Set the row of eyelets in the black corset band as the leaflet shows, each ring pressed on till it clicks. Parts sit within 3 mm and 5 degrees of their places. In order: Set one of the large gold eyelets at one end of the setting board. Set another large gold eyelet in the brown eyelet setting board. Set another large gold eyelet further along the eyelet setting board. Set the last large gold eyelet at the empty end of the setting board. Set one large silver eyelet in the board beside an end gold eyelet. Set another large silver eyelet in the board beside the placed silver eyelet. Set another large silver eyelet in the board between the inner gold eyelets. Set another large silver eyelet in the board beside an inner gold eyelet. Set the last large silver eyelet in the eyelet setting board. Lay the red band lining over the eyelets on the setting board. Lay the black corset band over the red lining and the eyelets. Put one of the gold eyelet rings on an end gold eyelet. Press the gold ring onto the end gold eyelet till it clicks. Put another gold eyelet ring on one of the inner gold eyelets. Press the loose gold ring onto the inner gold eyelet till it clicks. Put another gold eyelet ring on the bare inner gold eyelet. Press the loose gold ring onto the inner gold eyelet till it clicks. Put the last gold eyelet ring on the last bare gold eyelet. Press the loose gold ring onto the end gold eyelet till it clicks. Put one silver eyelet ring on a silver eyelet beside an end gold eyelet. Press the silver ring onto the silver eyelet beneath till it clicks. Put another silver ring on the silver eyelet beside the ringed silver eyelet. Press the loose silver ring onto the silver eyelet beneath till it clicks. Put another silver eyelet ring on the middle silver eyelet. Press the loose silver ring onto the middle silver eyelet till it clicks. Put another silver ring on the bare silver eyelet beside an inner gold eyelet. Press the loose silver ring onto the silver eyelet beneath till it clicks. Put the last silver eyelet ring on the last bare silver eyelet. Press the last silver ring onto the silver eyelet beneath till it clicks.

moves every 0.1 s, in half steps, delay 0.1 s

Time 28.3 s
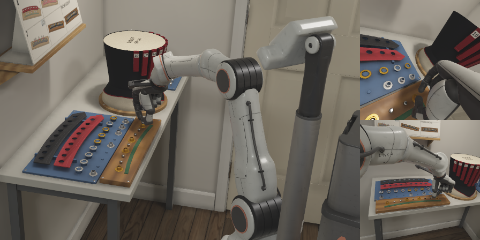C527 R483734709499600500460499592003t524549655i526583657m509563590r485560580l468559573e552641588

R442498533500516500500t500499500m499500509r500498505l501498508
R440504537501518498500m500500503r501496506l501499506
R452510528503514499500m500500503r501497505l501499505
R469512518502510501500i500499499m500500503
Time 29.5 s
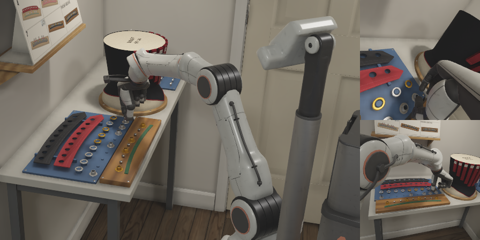C527 R468738719499600500474500596005t524548655i525586657m509562605r486557594l470556585e540650600

R501514496
Rt500504500i501495500
R502502497i500495500
R502500497t500498500i499500500
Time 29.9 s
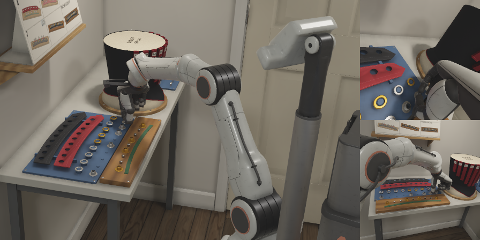C527 R468740719499600500474500596000t524552655i526581657m509562605r486557594l470556585e540651600

Rt501504497i501495497m500500498r500500498l501500498
R502498497t502510494i502490494m500499495r500500496l501500496
R502486497t502514492i503487492r500500496
R506472492m500500495r500500496l501501496
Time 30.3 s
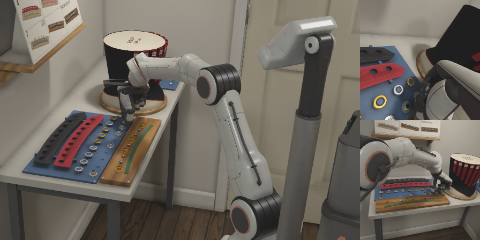C527 R468740719499600500474500596000t525551655i526580657m509561602r486557591l470556582e540651600

R518468473500494500500t501515493i502486493m500500495r500500496l501501496
R532474452500488500500m500500496r500501496
R549484430502484501500m500500496r500501496l500501497
R558496416500484500500i503486492m500500496r500501496l500501497
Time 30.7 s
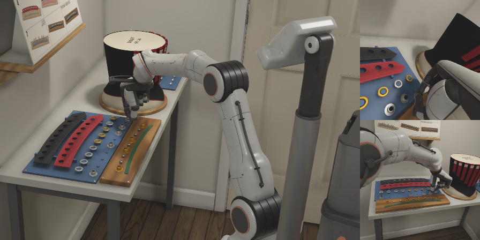C527 R475733710499600501466499594000t524551655i526580657m509561595r486557585l470557577e547643591

R549500430500486500500m500500496r499501496l500501497
R533502450498490499500m500501496r499501497l500501497
R518502473497494498500
Rm500502498r500502498l500501498
